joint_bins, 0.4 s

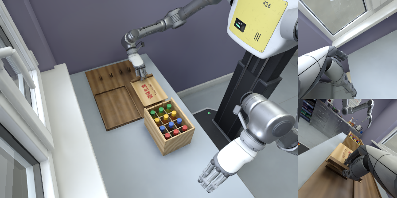R joints 11 42 -12 93 94 -80 -77, 505 -304 95, 1 27 -96, 2 96 27, 10, tips 16 37 134, 26 64 136, 7 64 136, -11 44 65. L joints 16 37 2 126 28 -103 30, 566 410 332, 0 0 -100, -98 -17 0, 104, tips 9 10 133, 25 -112 135, 7 -113 135, -11 -113 131. Torso joints 842. Base. Camera 867 538 964, -28 -58 -76, -90 43 0

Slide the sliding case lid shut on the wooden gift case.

143 132 128 153 131 123 161 0 128 128 128 128 128 128 128 127 128 128 128 127 128 128 128 128 128 128 128 255 128 128 128 128 128 128 128 128 128 128 128 128 128 128 128 128
